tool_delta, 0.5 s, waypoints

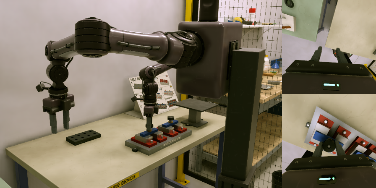R 52 543 1432, 0 100 0, 18 0 98, 40. L -295 392 1006, 0 100 0, 53 0 85, 48. Base. Camera 1500, 0 25 97, 100 -1 0

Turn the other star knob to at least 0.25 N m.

R499500500500500501512 L500500500 B500500500
